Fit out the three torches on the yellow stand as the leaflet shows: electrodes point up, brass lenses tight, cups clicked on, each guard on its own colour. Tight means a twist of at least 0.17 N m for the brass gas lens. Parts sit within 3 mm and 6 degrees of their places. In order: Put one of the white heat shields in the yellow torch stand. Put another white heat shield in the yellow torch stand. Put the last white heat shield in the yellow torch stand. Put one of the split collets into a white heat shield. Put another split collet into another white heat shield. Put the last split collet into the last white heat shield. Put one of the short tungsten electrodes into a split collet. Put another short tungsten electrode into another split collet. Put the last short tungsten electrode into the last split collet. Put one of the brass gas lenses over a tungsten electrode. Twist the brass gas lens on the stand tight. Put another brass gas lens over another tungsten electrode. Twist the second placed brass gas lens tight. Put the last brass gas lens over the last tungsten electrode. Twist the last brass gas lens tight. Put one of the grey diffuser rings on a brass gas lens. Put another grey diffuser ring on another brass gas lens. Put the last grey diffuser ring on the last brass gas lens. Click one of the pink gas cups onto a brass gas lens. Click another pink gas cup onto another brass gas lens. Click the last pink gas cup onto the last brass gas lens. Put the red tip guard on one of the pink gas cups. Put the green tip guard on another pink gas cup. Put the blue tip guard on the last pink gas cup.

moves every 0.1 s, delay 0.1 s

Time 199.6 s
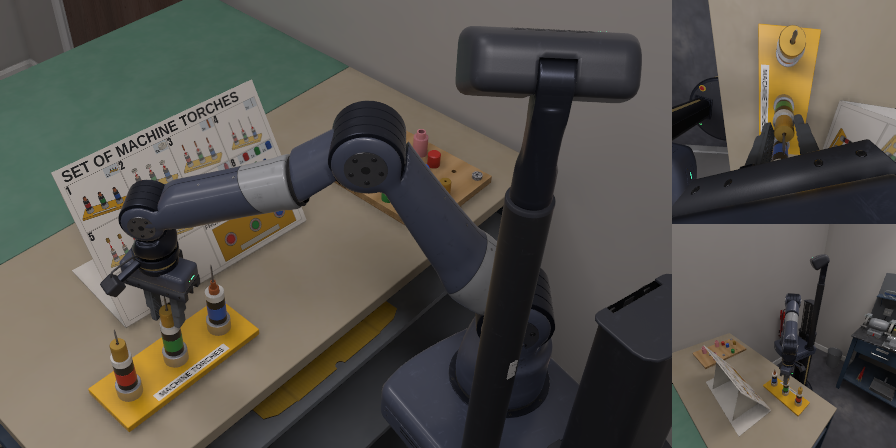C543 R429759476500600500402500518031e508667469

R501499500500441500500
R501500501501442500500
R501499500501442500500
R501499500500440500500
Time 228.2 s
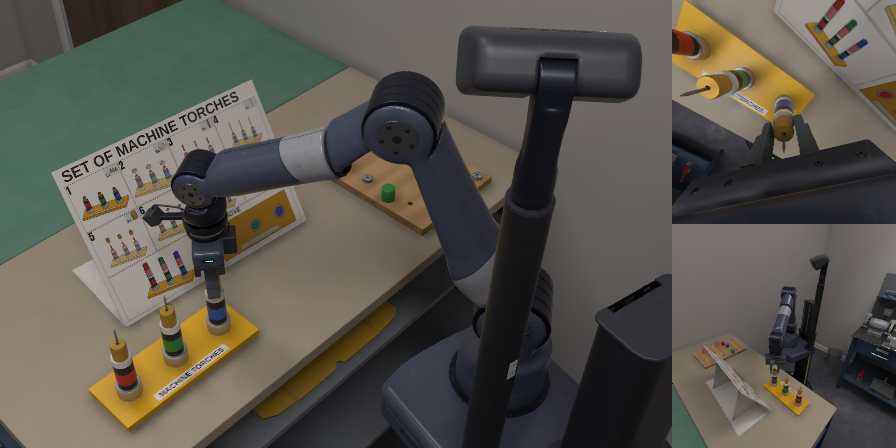C543 R446758493500600500466500594030e519660475

R501499500500441500500
R501500500501441500500
R501499500501441500500
R502499500501441500500
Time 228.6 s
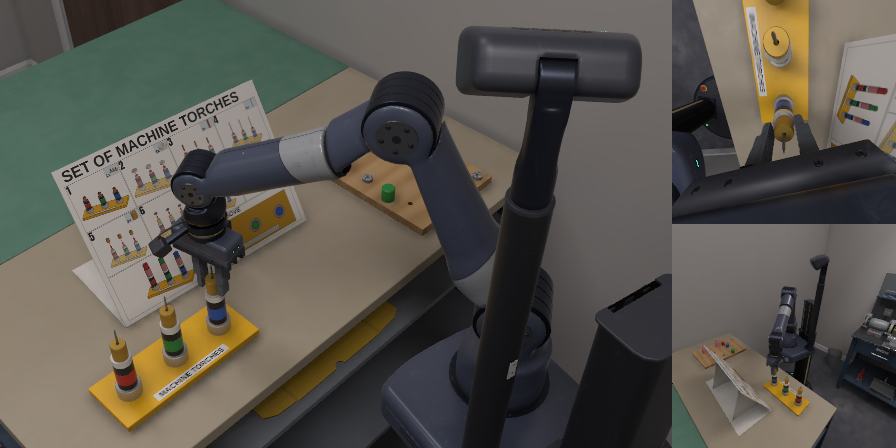C543 R446758493500600500405500532030e519660475

R502499501500442500500
R501499501500441500500
R501500500501441500500
R501500500501441500500
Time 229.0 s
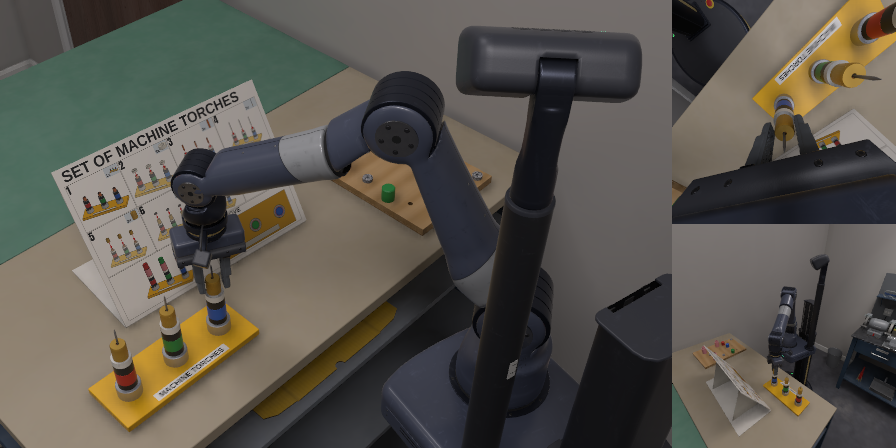C543 R446758493500600500416500446030e519660475

R501499500500445500500
R501499500500466500500
hold
hold
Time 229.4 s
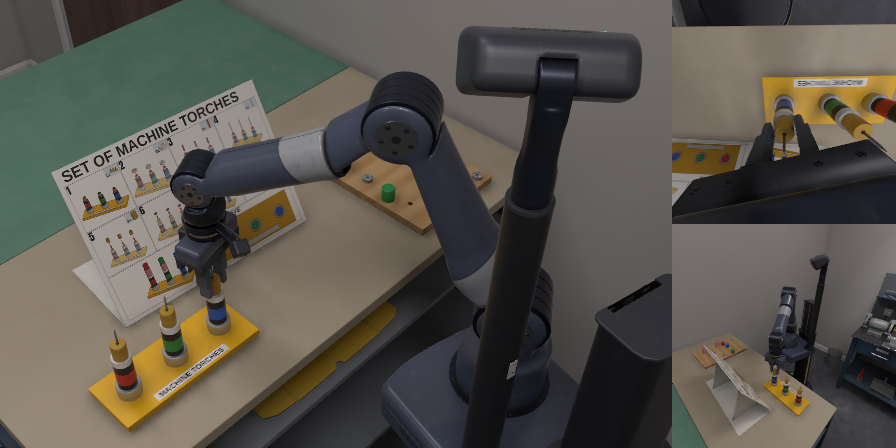C543 R446758493500600500454500411030e519660474

hold
R501499501500525500487
R501499501500549500500
R501500500500558501500
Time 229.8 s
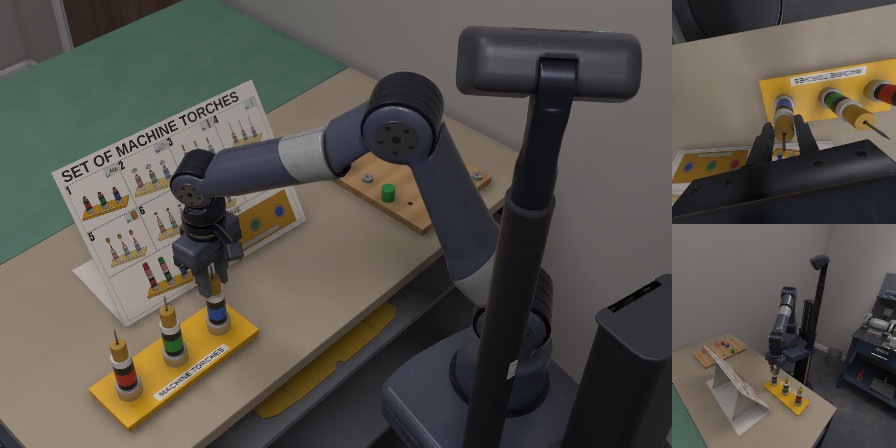C543 R446758493501600500425501434030e519660475

R501500500500559501500
R502499500499559500500
R501499500499559500500
R502500500500559500500
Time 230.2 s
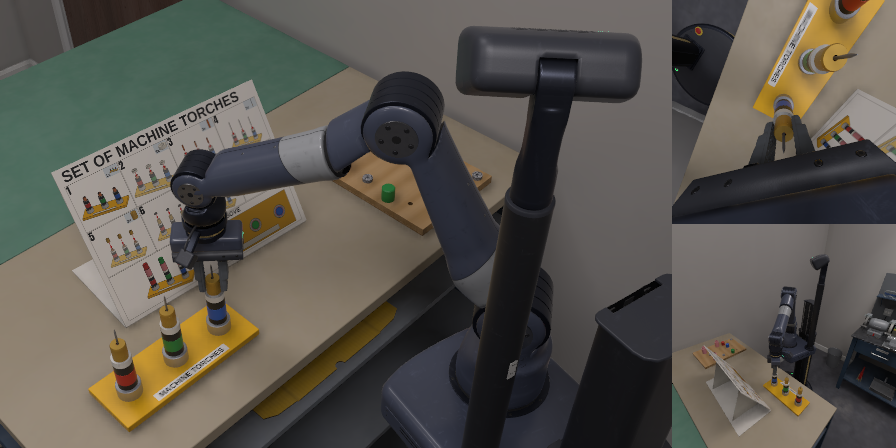C543 R446758493500600500401500517024e519660475

R501500500500559500500
R501500500499558501492
R501500500499558501500
R501500500499559500500
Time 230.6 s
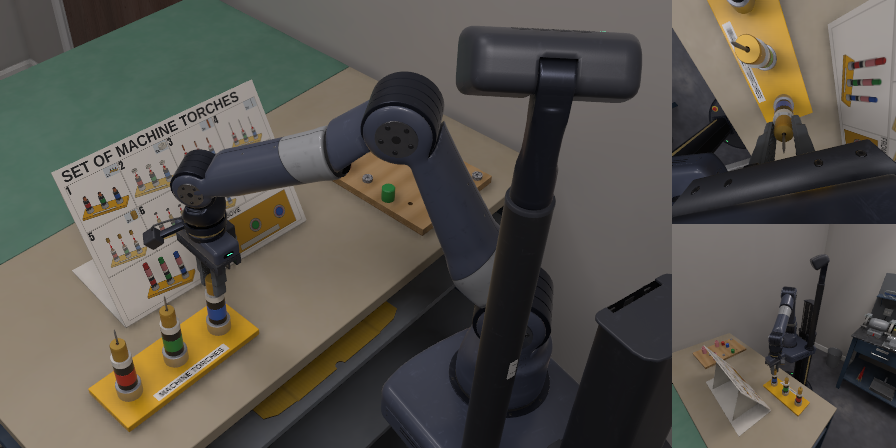C543 R446758493500600500451500587024e519660475

R501500500500560500500
R501500500500560500500
R501500500499558501500
R501500500500559501500
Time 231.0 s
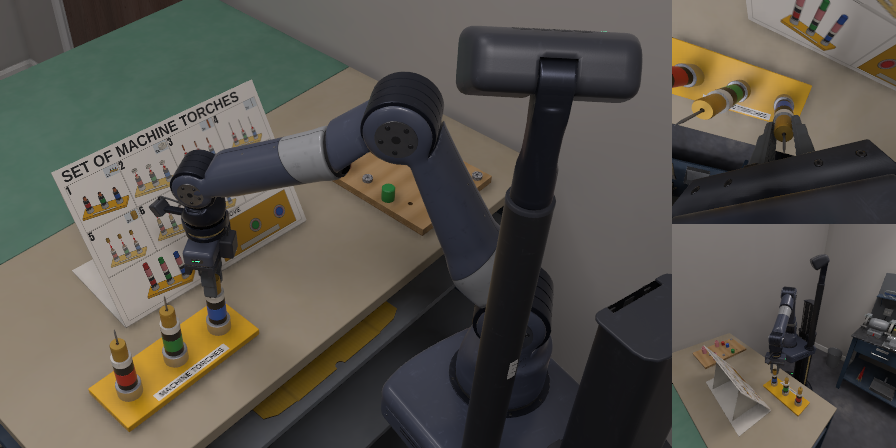C543 R446758493500600500538500593024e519660475

R501500500500559500500
R501500500499560500500
R501500500499559501500
R501500501499559501500
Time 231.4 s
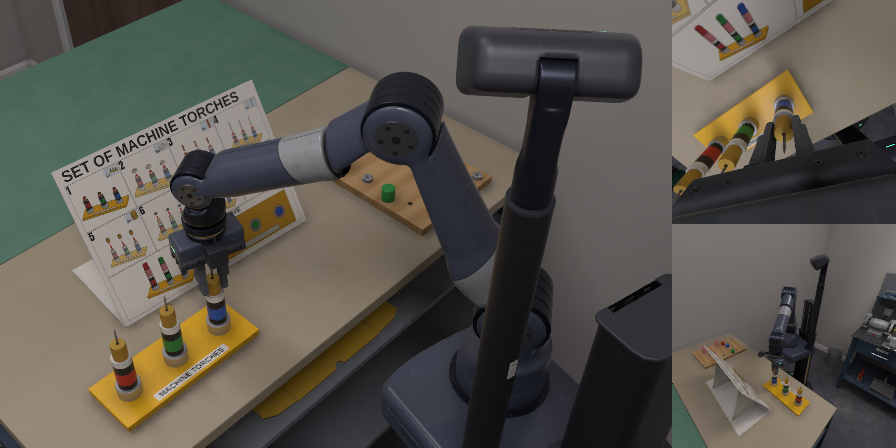C543 R446758493500600500596500529024e519660474

R501500501499559501500
R501500501499560501500
R501500500500559501500
R501500500500558501500
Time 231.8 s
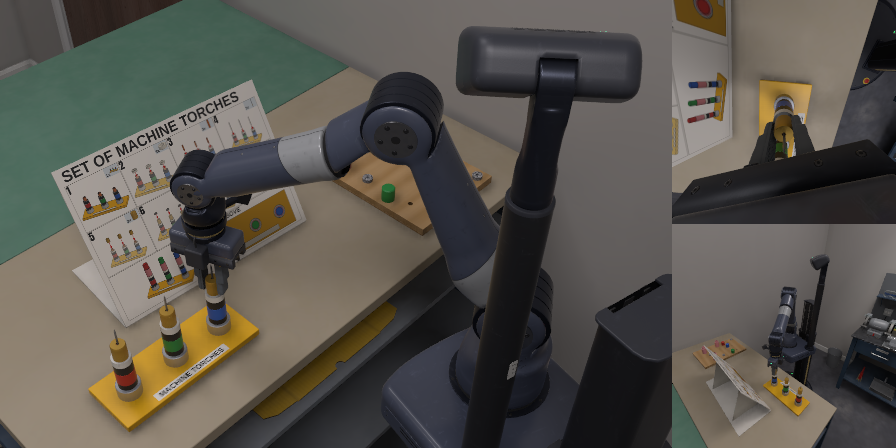C543 R446758493500600500582500443024e519660475

R502500500500559501500
R502500501500560501500
R502500501500555500500
R502500500500534500500
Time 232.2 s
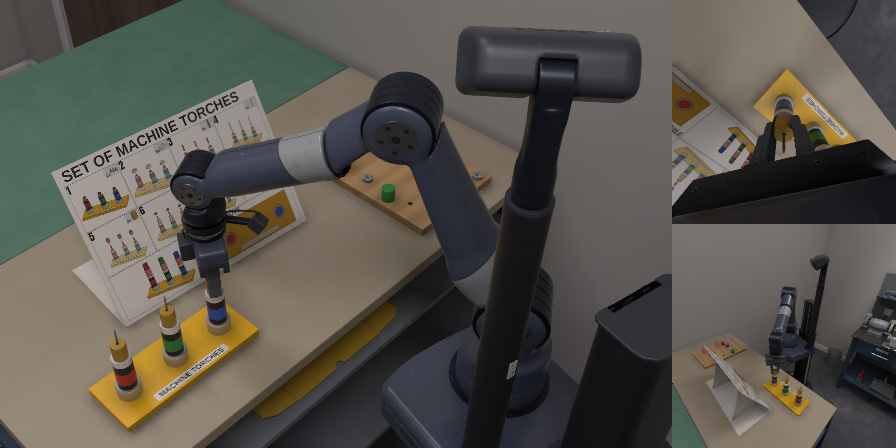C543 R446758493500600500510500400024e519660475

hold
hold
R502500500500500500500
R502500500500496500510
R502500500500475500506
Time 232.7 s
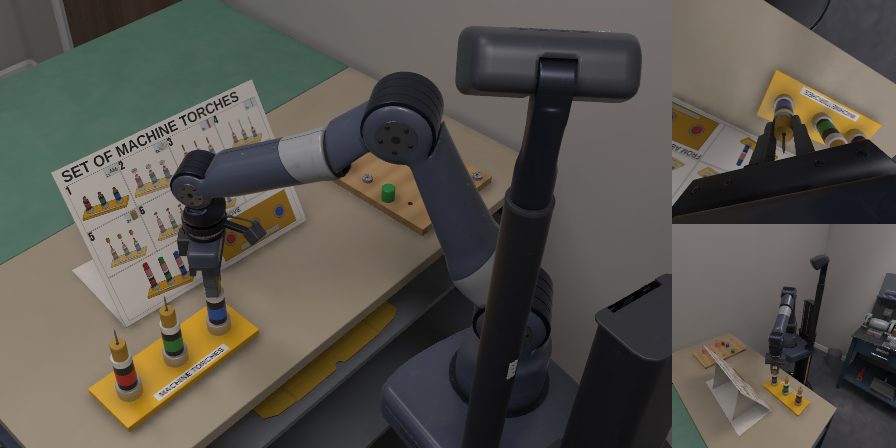C543 R446758493500600500499500400024e519660475

R501499501501452500500
R500499501501443500500
R500499500500442500500
R501499500500440500500
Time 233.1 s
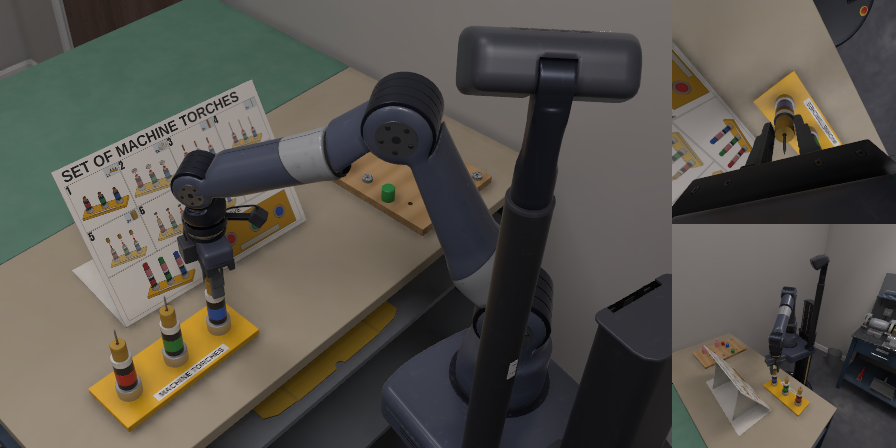C543 R446758493500600500563500422030e519660475

R501499500500440500500
R501499500500440500500
R501500500500442500500
R501500500501441500500
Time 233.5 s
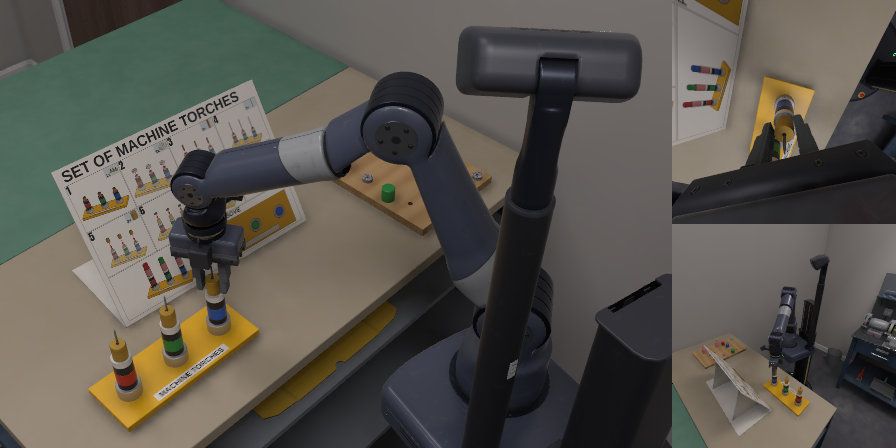C543 R446758493500600500599500512030e519660475

R502499500501441500500
R502499500500442500500
R501499500500441500500
R501500500500440500500
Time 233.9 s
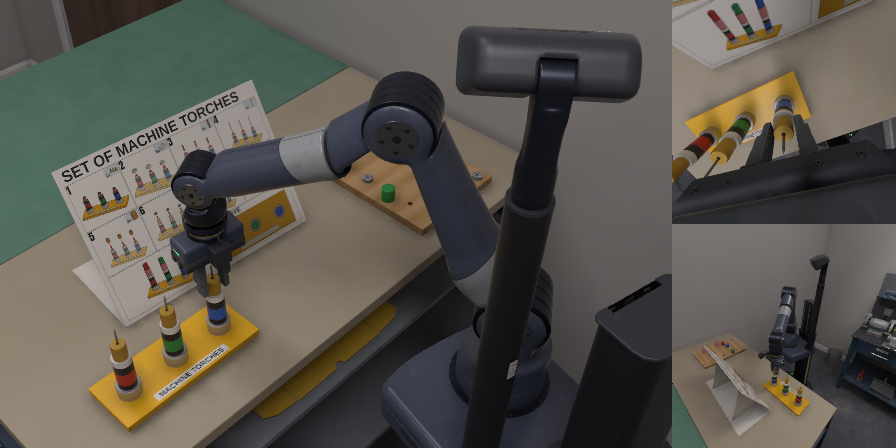C543 R446758493500600500562500579030e519660475

R501499500501441500500
R501499500501442500500
R501499500501442500500
R501500500501441500500
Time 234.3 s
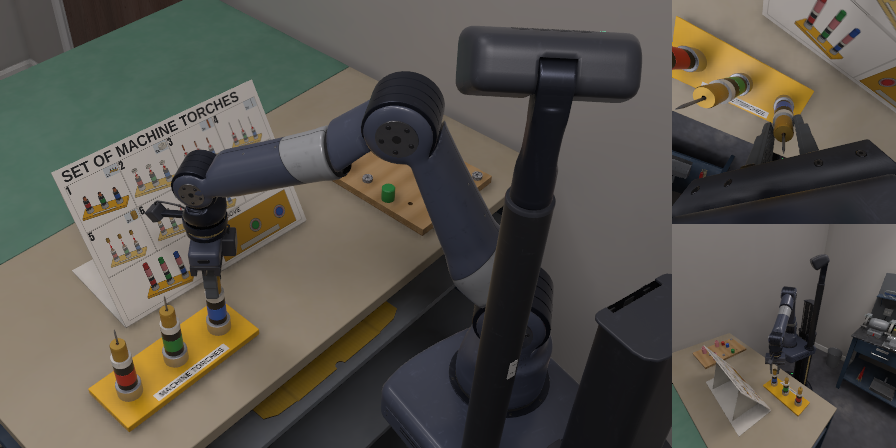C543 R446758493500600500477500597030e519660475

R501500500500442499500
R501499500500441499500
R501499501500440500500
R502499501501440501500
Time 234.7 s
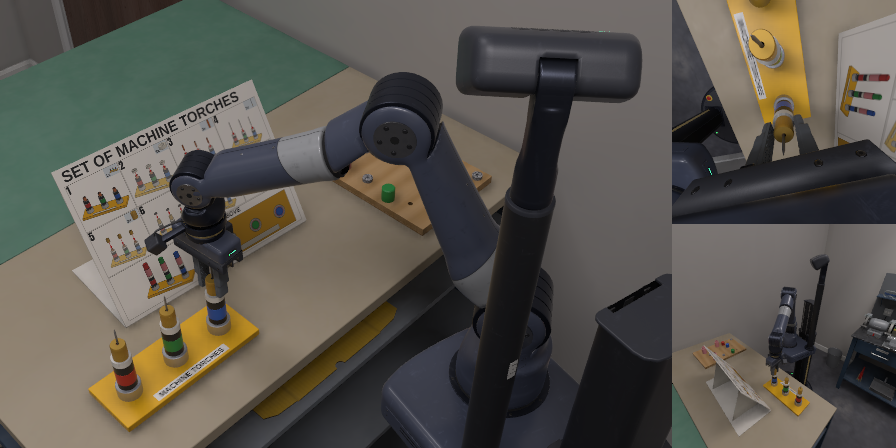C543 R446758493501600500410501544030e519660475

R501499500501441501500
R501499499500442500500
R501499500500440499500
R502500501501441500500
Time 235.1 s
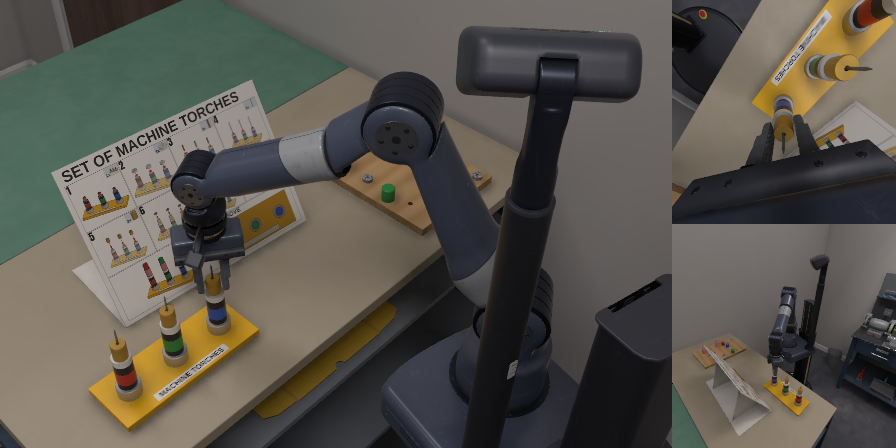C543 R446758493500600500410500457030e519660475

R501499500501445501500
R501499500500466500500
R501499500500488500500
hold
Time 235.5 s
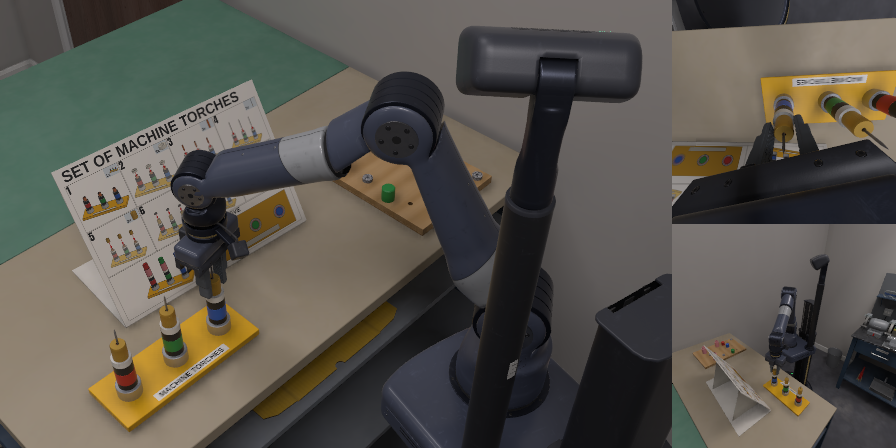C543 R446758493500600500453500412030e519660475

hold
R501500500500525500488
R501500500499550500500
R501500500499558500500
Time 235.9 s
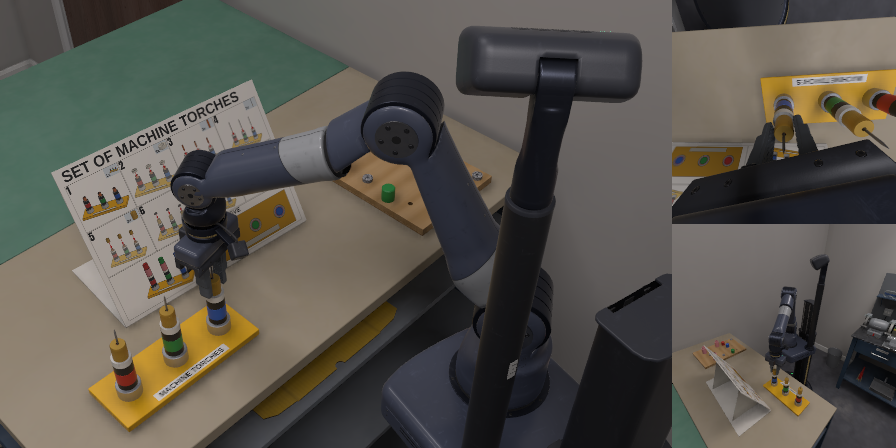C543 R446758493500600500425500434024e519660475

R501500500500558500500
R501500500500560501492
R501500500499560501500
R501500500499559501500
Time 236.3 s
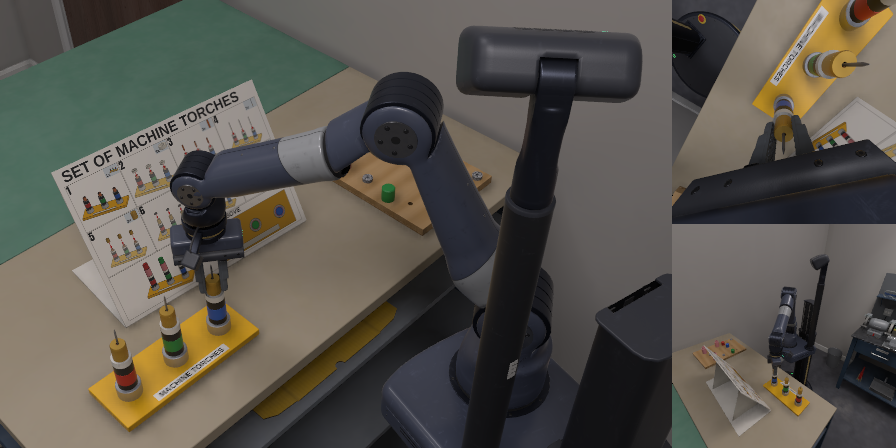C543 R446758493500600500401500517024e519660475

R501500500499559501500
R501500500499560501500
R501500500500559501500
R501500500500558500500
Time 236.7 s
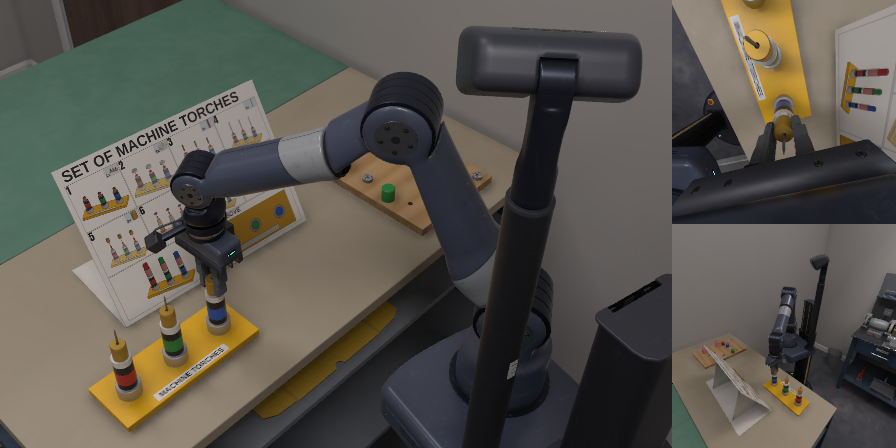C543 R446758493500600500442500582024e519660475

R501500500499559500500
R501500500499560501500
R501500500500560501500
R501500500500559500500
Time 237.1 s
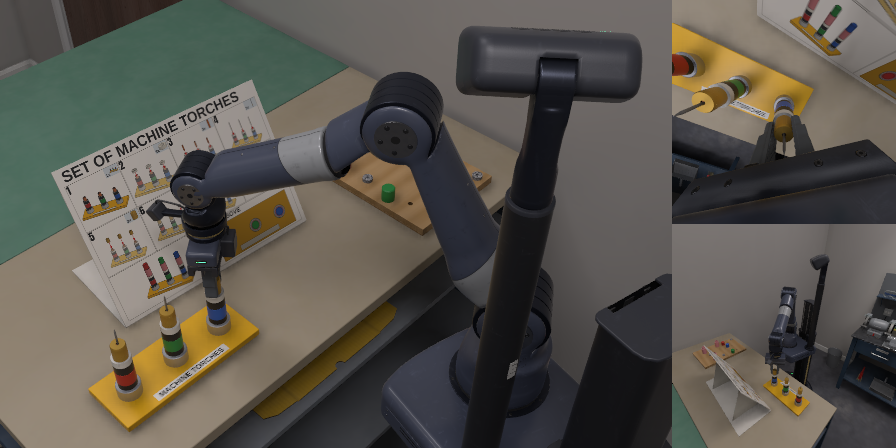C543 R446758493500600500528500596023e519660475

R501500500499559500500
R501500500499558501500
R501500500499560501500
R501500500499559501500
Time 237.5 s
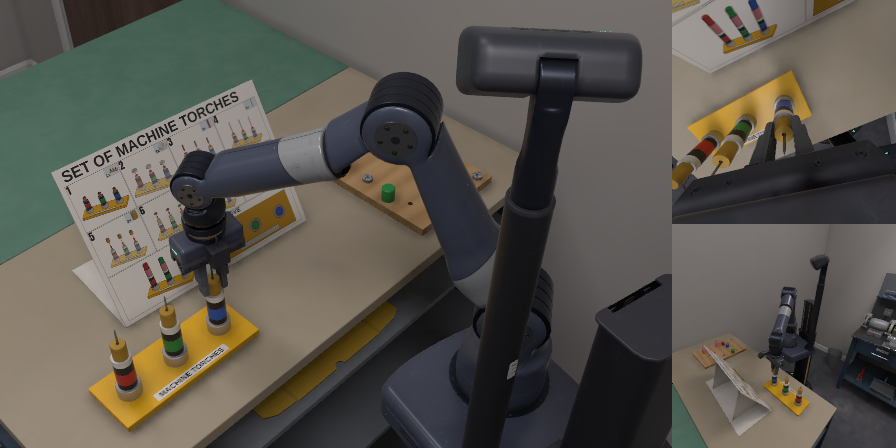C543 R446758493500600500592500539023e519660475

R501500500499559501500
R501500500499559501500
R501500500500558501500
R501500500500559501500
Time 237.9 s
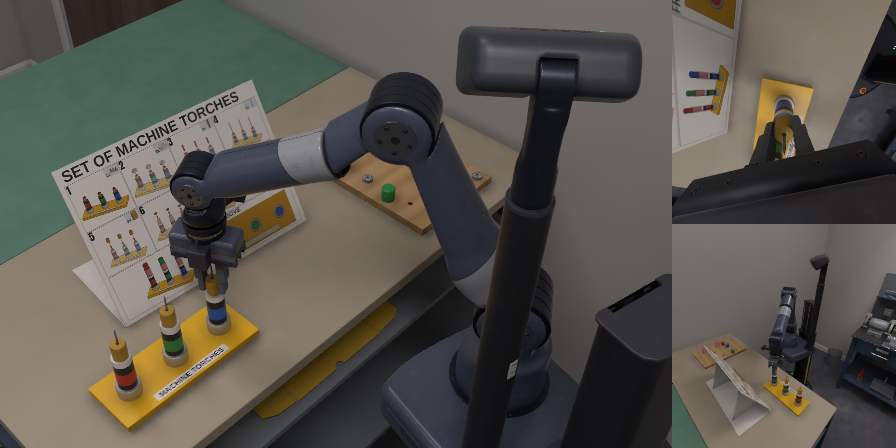C543 R446758493501600500582499443023e519660475

R501500500500559501500
R501500500500560501500
R501500500500555501500
R501500500500534501500
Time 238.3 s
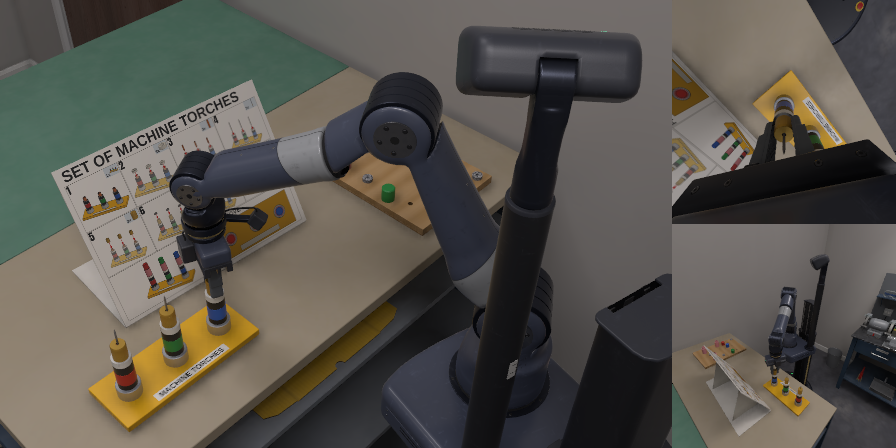C543 R446758493501600500509500400023e519660475

hold
R501500501500502501500
hold
R501500501500495501510
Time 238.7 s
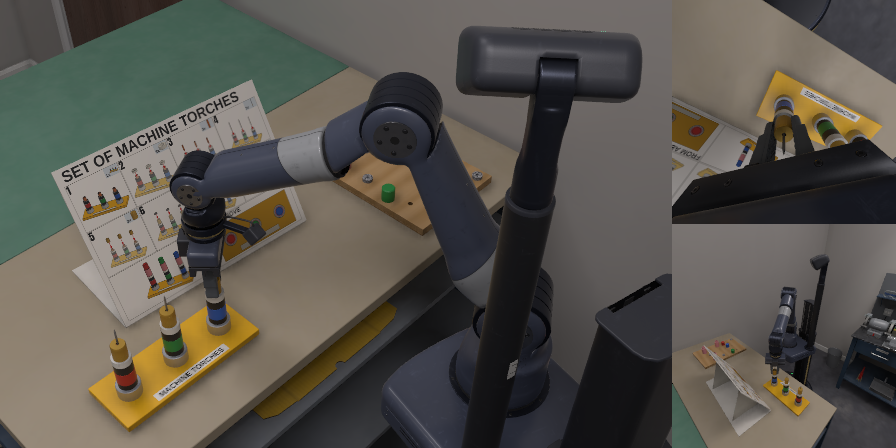C543 R446759493501600500498500400023e519660475

R501500500500474501507
R501500500501453501500
R501499500501443500500
R501499500500441500500
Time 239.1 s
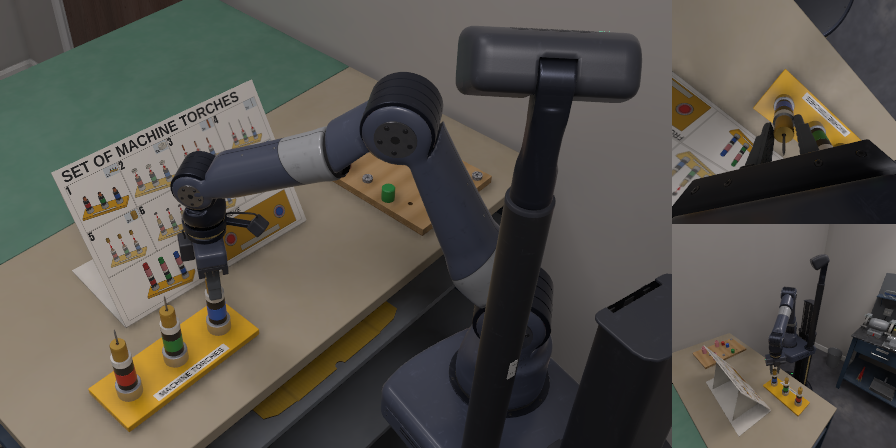C543 R446759493500600500554500416030e519660474

R501499501500440500500
R502499501500441500500
R501499500501441500500
R501499500501441500500
